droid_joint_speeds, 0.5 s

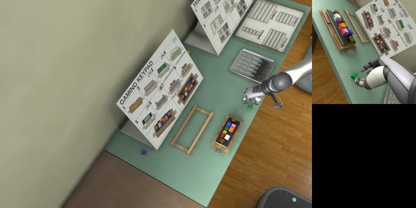R joints 144 66 10 126 55 28 -125, 440 -214 31, 0 0 -100, 95 32 0, 12, tips 13 23 105, 13 57 105, 6 37 62, -8 34 56. Torso joints 745. Base. Camera 273 583 1312, 35 -40 -85, -84 -53 -10

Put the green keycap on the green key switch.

[-0.15, 0.02, 0.07, -0.03, -0.14, -0.02, 0.07, 0.85, 0.000, 0.000, 0.000, 0.000, 0.000, 0.000, 0.000, 0.000, 0.000, 0.000, 0.000, 0.000, 0.000, 0.000, 0.000, 0.000]
